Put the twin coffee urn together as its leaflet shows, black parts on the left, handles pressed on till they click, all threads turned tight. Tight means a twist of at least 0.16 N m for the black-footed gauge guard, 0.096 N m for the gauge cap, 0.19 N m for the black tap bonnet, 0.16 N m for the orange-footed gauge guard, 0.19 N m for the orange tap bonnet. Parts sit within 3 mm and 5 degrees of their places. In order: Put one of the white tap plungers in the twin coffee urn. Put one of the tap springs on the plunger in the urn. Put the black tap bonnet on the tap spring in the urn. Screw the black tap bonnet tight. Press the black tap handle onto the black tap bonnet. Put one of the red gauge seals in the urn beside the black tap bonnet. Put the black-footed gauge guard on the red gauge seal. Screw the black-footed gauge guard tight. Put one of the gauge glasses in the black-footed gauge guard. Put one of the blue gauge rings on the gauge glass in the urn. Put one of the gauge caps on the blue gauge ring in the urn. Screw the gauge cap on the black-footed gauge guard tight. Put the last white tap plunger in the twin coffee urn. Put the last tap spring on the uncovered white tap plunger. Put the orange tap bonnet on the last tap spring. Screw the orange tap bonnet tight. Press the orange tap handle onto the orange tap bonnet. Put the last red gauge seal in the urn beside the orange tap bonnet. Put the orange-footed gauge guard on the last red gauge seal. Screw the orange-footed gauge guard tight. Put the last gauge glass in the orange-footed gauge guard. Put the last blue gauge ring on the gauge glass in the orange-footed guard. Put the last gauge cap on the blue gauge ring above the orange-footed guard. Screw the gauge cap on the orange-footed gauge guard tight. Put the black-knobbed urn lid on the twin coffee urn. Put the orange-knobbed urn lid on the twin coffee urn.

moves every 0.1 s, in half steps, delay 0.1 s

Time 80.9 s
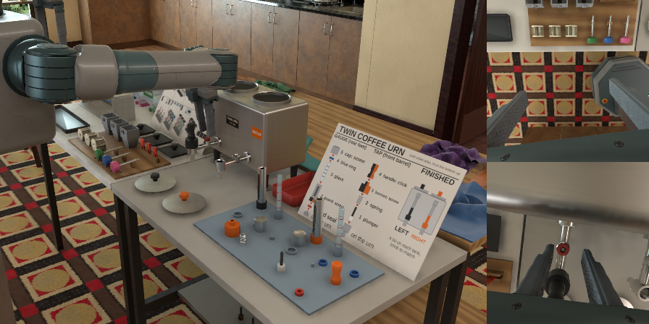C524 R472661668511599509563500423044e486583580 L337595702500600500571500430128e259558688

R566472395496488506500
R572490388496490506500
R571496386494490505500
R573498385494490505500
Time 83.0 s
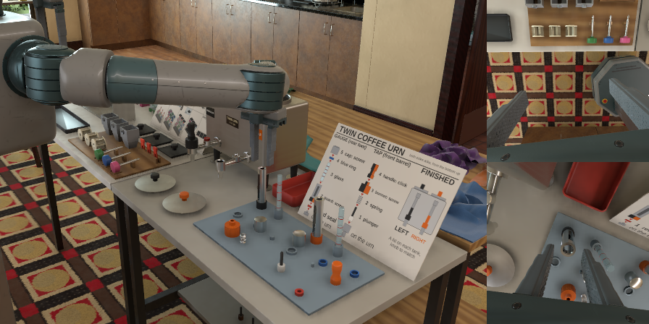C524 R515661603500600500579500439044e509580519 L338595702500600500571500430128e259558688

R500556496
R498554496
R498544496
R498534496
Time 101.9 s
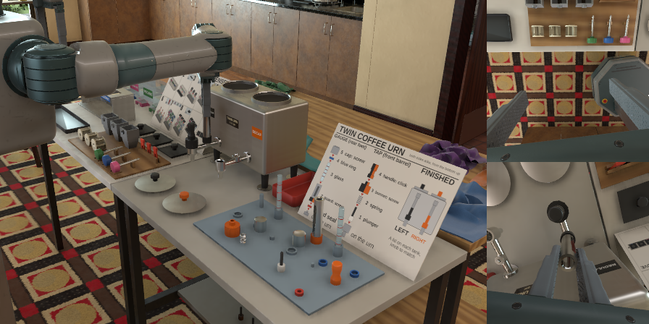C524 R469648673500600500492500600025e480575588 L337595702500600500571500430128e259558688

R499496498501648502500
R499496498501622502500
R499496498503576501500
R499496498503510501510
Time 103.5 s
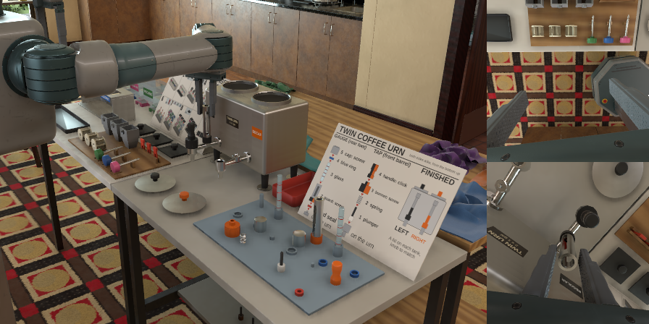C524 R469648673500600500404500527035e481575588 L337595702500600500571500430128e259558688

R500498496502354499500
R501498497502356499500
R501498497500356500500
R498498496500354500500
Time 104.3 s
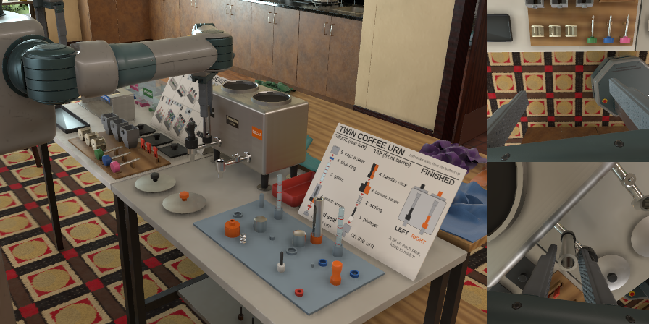C524 R469648673499600500495500400035e481575588 L337595702500600500571500430128e259558688

R501498497501356497500
R499498498499356498500
R498498496499376498500
R498498496500420500500
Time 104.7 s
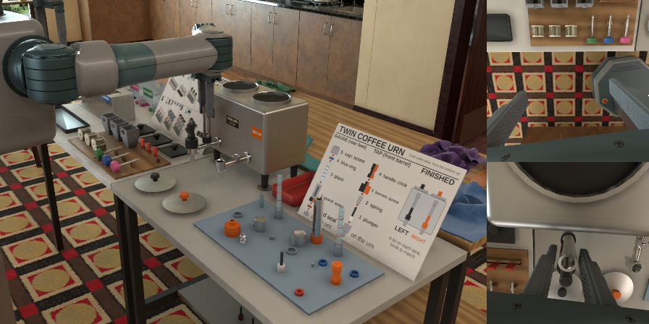C524 R469648673500600500562501422035e481575588 L338595702500600500571500430128e259558688

hold
hold
hold
hold
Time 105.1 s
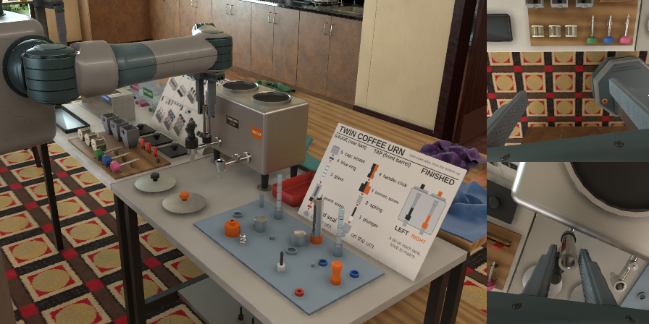C524 R469648673499600500580501440035e481575588 L337595702500600500571500430128e259558688

R501498497500500500465
hold
hold
hold
R498498496500504500500
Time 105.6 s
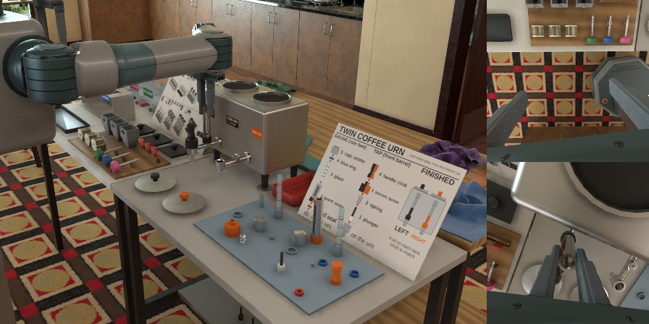C524 R469648673500600500580500440025e480575588 L337595702500600500571500430128e259558688

R498498496500540500500
R498498496500584500500
R498498496500620500500
R498498496501634502500
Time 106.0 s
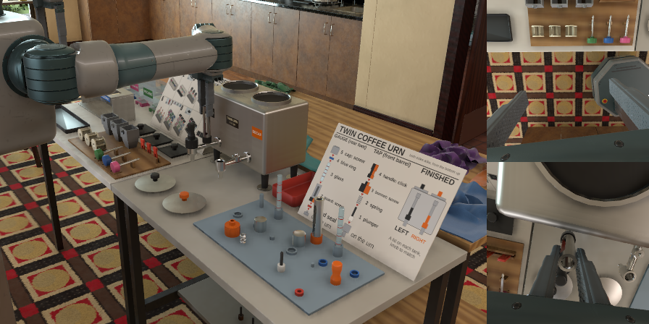C524 R469648673500600500552500415025e480575588 L338595702500600500571500430128e259558688

R499498498501640502500
R499498498501640502500
R499498498501642502500
R499498498501642502500
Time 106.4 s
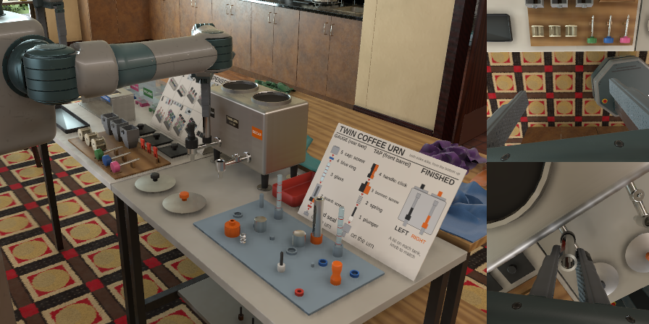C524 R469648673500600500484500401025e480575588 L337595702500600500571500430128e259558688

R499498498501642502500
R499498498501642502500
R499498498501640502500
R499498498501640502500
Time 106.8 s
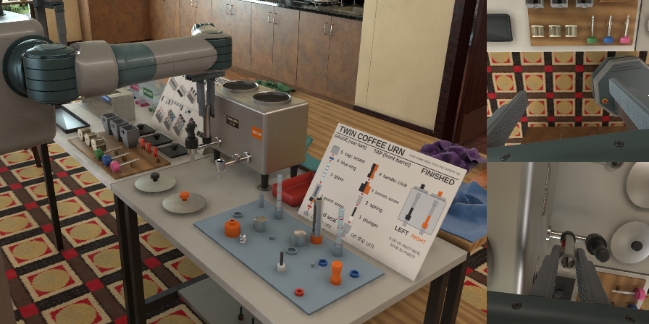C524 R469648673500600500412500453025e480575588 L337595702500600500571500430128e259558688

R499498498501642502500
R499498498501642502500
R499498498501642502500
R499498498501642502500
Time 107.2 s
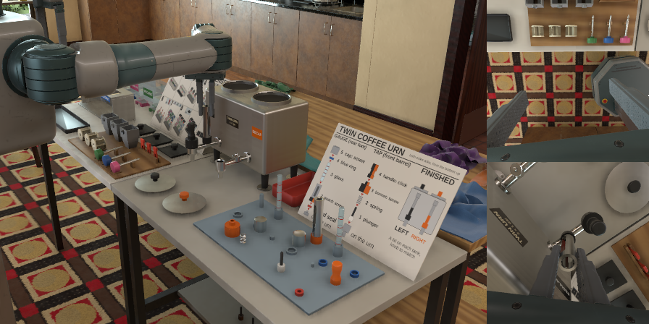C524 R469648673500600500403500522024e480575588 L337595702500600500571500430128e259558688

R499498498501642502500
R499498498501638502500
R499498498503620501500
R499498498503600501500
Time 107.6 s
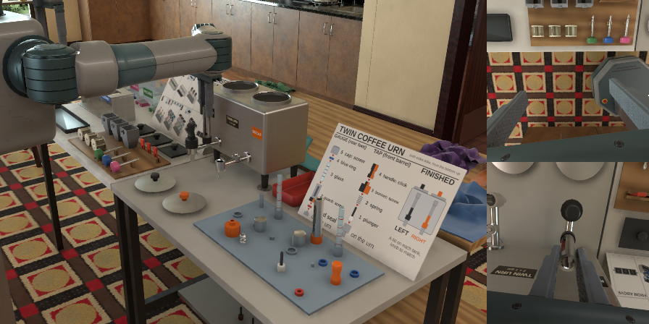C524 R469648673500600500456500590024e480576588 L337595702500600500571500430128e259558688

R499496498503584501500
R499496498501574502500
R499496498503552501500e498494505
hold
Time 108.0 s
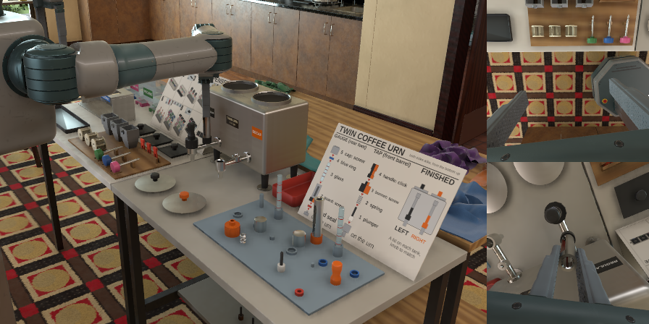C524 R469648673500600500498500600024e480575588 L338595702500600500571500430128e259558688

R499496498503512501500
hold
hold
hold
R501496497503502501514
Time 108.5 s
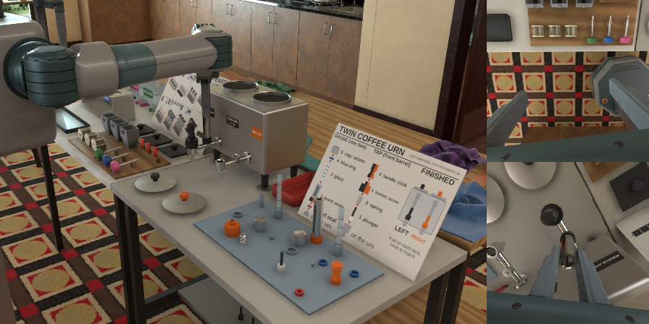C524 R469648673500600500502500600024e480575588 L338595702500600500571500430128e259558688

hold
hold
hold
R500484496500500500500
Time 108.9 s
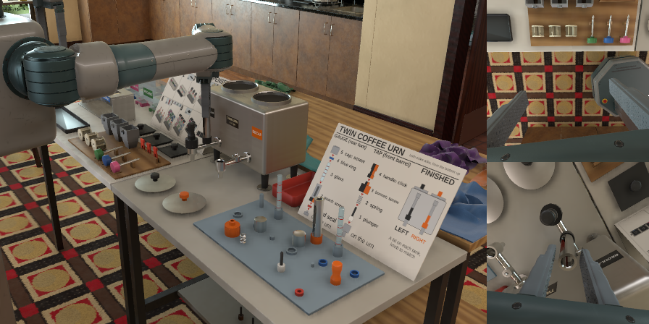C524 R469648673499600501503499600038e481574588 L337595702500600500571500430128e259558688

R498454496
R500424496500486500500
R502408490500458500500
R512412477500424500494
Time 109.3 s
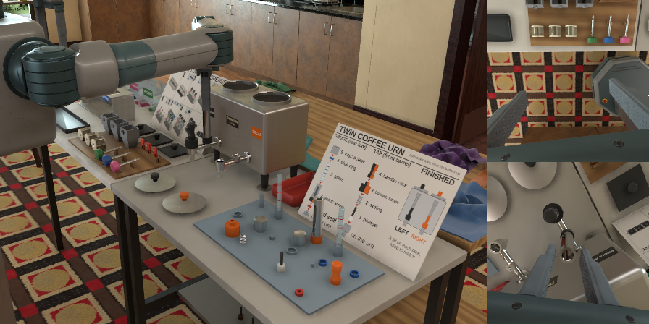C524 R469640673499600501499499600038e481571587 L337595702500600500571500430128e259558688

R527436457500392500500
R544464432500372500500
R564492405500364500500
R577512384500362500500
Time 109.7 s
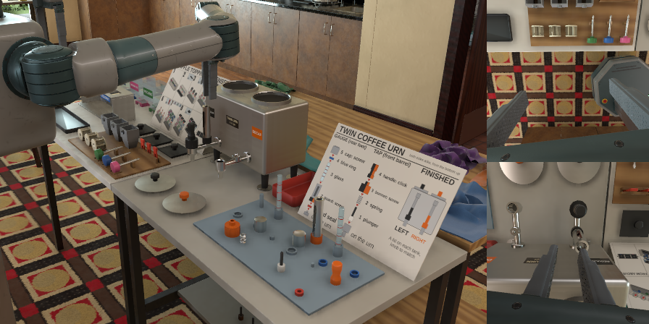C524 R476630664500600501434499575032e488565578 L337595702500600500571500430128e260558688

R584528372500366500500
R585536369500368500500
R581540373500370500500
R579540378500370500500
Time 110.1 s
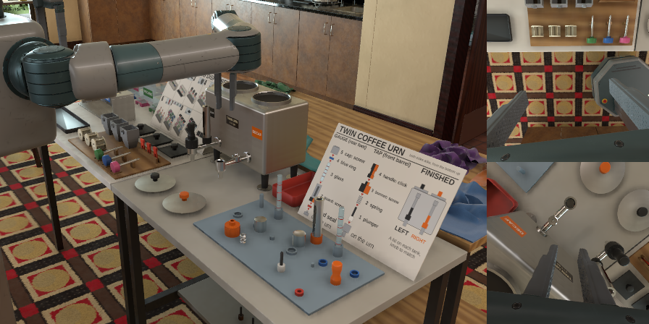C524 R490636643500600501400500507032e501569557 L338595702500600500571500430128e259559688

R576540382500368500500
R577540384499368498500
R575538385499370498500
R573538385499374498500e522514398
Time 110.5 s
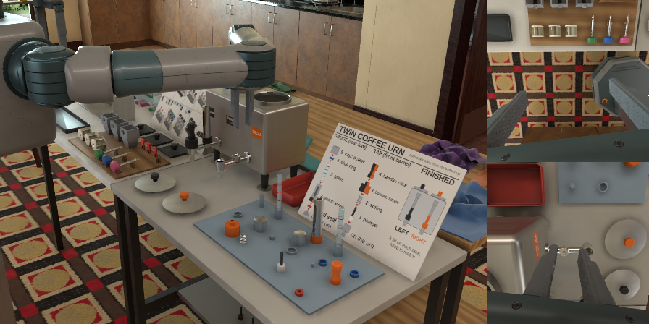C524 R501642626500600501417500444032e506573542 L337595702500600500571500430128e259559688

R576540382500380500500
R583544374500386500500
R583546374500388500500
R579548378499388498500
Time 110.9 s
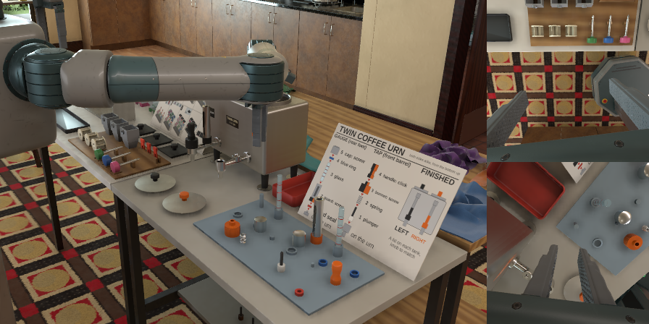C524 R515649607500600501472501404032e509576523 L337595702500600500571500430128e260559688

R566546395499384498500
R551540420499378498500e497510440
R536534444499384498500
R519520469499420498500
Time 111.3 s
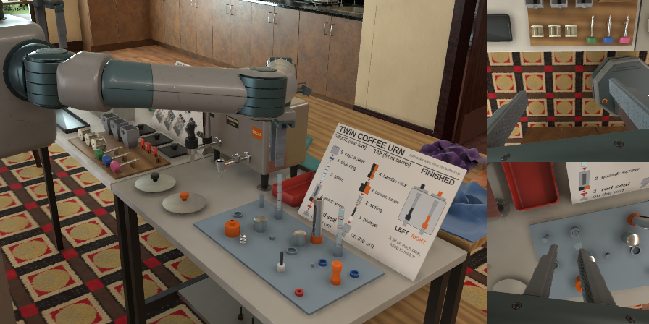C524 R526657589500600501546501411032e509579506 L338595701500600500571500430128e260559688

R509510485500458500500
hold
hold
hold
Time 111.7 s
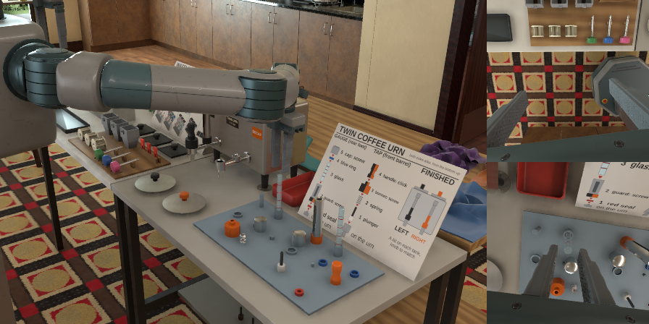C524 R528659588499600501561501421032e509580505 L338595702500600500571500430128e260559688

R497516497499502498500e500500509 Le500486500
R497532497
R496542495
R496542495
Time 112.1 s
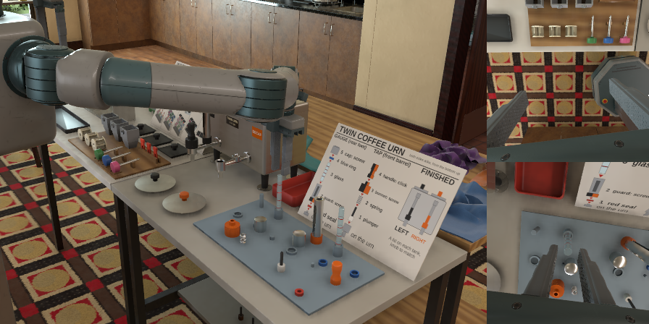C524 R527663587500600500561500421032e509580505 L338595702500600500571500430128e259557688

R498532496
R499526498
R499516498
hold
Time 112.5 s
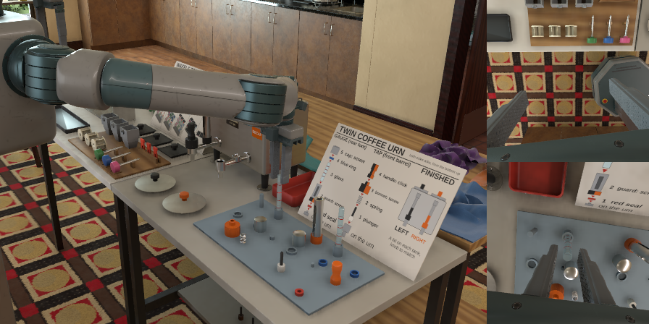C524 R527668587500600500561500420032e509583506 L338595702500600500571500430128e259558688

hold
hold
R499498498500500500468
hold
hold
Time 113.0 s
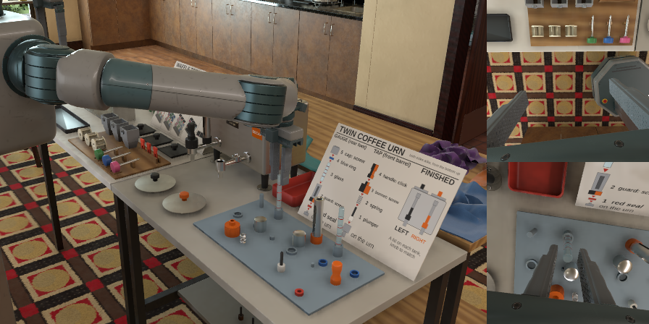C524 R527668587500600500561500420016e509583506 L338595702500600500571500430128e259558688

hold
R499480498
R499450498
R497412499
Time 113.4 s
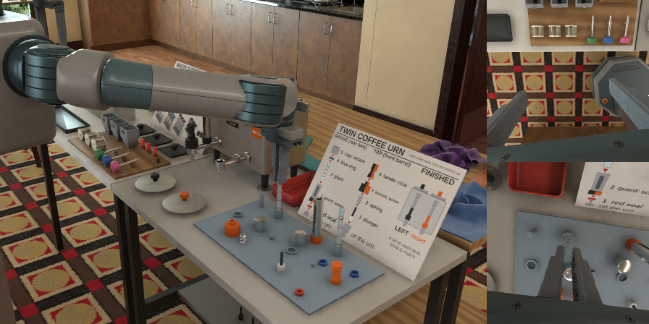C524 R527667587500600500561500421013e509582505 L338595702500600500571500430128e259558688

R496382502
R491368509
R481362522e503440521 Le503500503
R470370540e503442540
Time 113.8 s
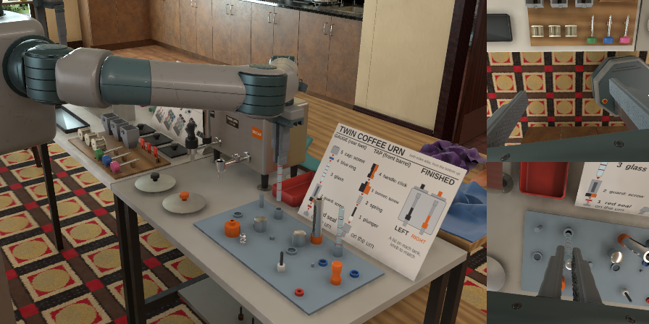C524 R527651588500600501561500420013e509576504 L338595701500600500571500430128e259558688

R455382560e502442563
R443400578e501454579
R435416593e497460596
R428432603
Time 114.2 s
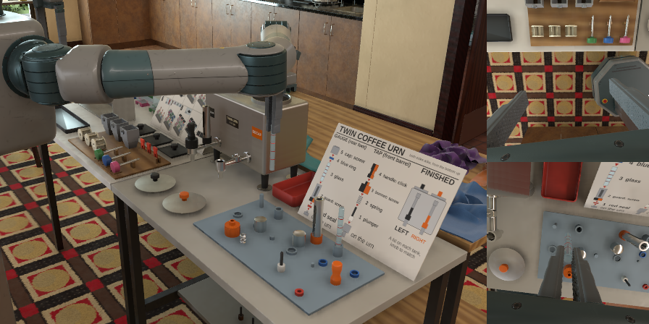C524 R521631597500600500561500420013e510566512 L338595701500600500571500430128e259558688

R424446609
R422456613
R420460613
R420462613
